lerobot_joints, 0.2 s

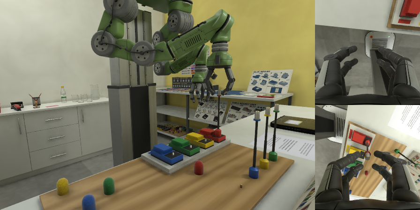R joints -32 -26 89 53 115 154 131, 404 7 984, 0 0 -100, 96 28 0, 30, tips 18 -24 146, 18 23 146, -18 19 146, -18 -19 146. L joints -8 -66 52 124 55 -142 151, 221 180 916, 0 0 -100, -4 -100 0, 49, tips 18 33 147, 18 -32 147, -18 -32 147, -18 32 147. Torso joints 751. Base. Camera 727 -676 1057, -68 71 -17, 72 69 -3
{"right_j1.pos": -32.3, "right_j2.pos": -26.4, "right_j3.pos": 88.7, "right_j4.pos": 52.6, "right_j5.pos": 114.9, "right_j6.pos": 153.7, "right_j7.pos": 130.9, "right_grip.pos": 24, "right_thumb_x.pos": 17.9, "right_thumb_y.pos": -23.5, "right_thumb_z.pos": 146.2, "right_index_x.pos": 18.4, "right_index_y.pos": 23.0, "right_index_z.pos": 146.4, "right_middle_x.pos": -18.4, "right_middle_y.pos": 19.0, "right_middle_z.pos": 146.2, "right_ring_x.pos": -18.4, "right_ring_y.pos": -18.7, "right_ring_z.pos": 146.4, "left_j1.pos": -7.6, "left_j2.pos": -66.0, "left_j3.pos": 52.4, "left_j4.pos": 123.7, "left_j5.pos": 55.2, "left_j6.pos": -142.0, "left_j7.pos": 150.8, "left_grip.pos": 39, "left_thumb_x.pos": 18.4, "left_thumb_y.pos": 32.8, "left_thumb_z.pos": 146.5, "left_index_x.pos": 18.4, "left_index_y.pos": -32.5, "left_index_z.pos": 146.6, "left_middle_x.pos": -18.4, "left_middle_y.pos": -32.5, "left_middle_z.pos": 146.6, "left_ring_x.pos": -18.4, "left_ring_y.pos": 32.5, "left_ring_z.pos": 146.6, "t1.pos": 751.3, "forward.pos": 0.0, "left.pos": 0.0, "turn_left.pos": 0.0}

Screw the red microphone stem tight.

{"right_j1.pos": -32.7, "right_j2.pos": -26.5, "right_j3.pos": 90.8, "right_j4.pos": 49.5, "right_j5.pos": 118.6, "right_j6.pos": 149.5, "right_j7.pos": 104.4, "right_grip.pos": 28, "right_thumb_x.pos": 17.9, "right_thumb_y.pos": -25.6, "right_thumb_z.pos": 146.1, "right_index_x.pos": 18.4, "right_index_y.pos": 25.8, "right_index_z.pos": 146.4, "right_middle_x.pos": -18.4, "right_middle_y.pos": 25.8, "right_middle_z.pos": 146.1, "right_ring_x.pos": -18.4, "right_ring_y.pos": -25.7, "right_ring_z.pos": 146.4, "left_j1.pos": -7.6, "left_j2.pos": -66.5, "left_j3.pos": 53.0, "left_j4.pos": 123.4, "left_j5.pos": 55.1, "left_j6.pos": -141.8, "left_j7.pos": 150.7, "left_grip.pos": 39, "left_thumb_x.pos": 18.4, "left_thumb_y.pos": 33.2, "left_thumb_z.pos": 147.0, "left_index_x.pos": 18.4, "left_index_y.pos": -32.4, "left_index_z.pos": 146.9, "left_middle_x.pos": -18.4, "left_middle_y.pos": -32.4, "left_middle_z.pos": 146.9, "left_ring_x.pos": -18.4, "left_ring_y.pos": 32.4, "left_ring_z.pos": 146.9, "t1.pos": 750.6, "forward.pos": 0.1, "left.pos": 0.1, "turn_left.pos": 0.0}
